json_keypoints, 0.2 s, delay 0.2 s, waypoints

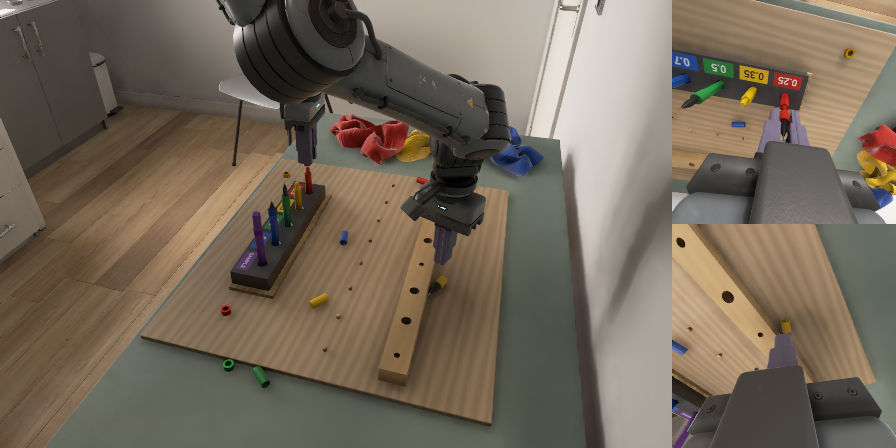R 362 -69 879, 0 1 -100, 92 -38 0, 0. L 63 101 931, 0 -1 -100, 0 100 -1, 14. Base. Camera 397 -755 1426, -25 77 -59, 95 30 -1
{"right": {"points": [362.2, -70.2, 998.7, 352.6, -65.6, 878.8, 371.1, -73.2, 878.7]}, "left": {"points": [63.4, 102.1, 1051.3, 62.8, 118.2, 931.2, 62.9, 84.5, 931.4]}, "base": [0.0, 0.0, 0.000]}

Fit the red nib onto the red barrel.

{"right": {"points": [362.7, -70.6, 998.1, 353.0, -66.0, 878.1, 371.9, -73.8, 878.0]}, "left": {"points": [62.2, 101.4, 1041.3, 62.9, 111.5, 921.3, 62.9, 91.1, 921.3]}, "base": [0.2, 0.1, 0.000]}
